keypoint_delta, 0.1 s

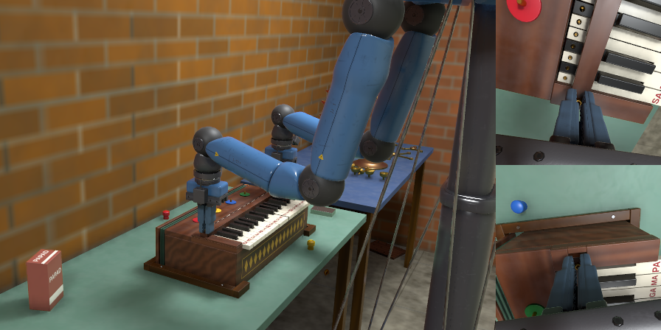R 122 529 1682, 0 100 0, 91 1 -41, 8. L -84 530 1296, 0 100 0, 92 0 -40, 8. Base. Camera 677, 1 27 96, 100 -4 0

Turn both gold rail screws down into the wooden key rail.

R499500500514501505489501496 L499499500487501495513501503 B500500500
